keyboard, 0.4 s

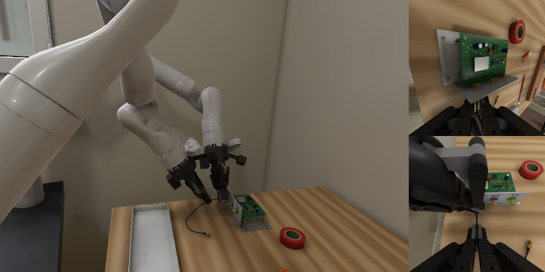R 21 372 659, 57 81 14, 25 0 -97, 1. L 71 374 681, 16 81 -56, 22 -58 -78, 7. Camera 425, 1 28 96, 100 -5 0

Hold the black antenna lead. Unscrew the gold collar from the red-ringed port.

R> x1 L> f3 w3 k15 l5 z15
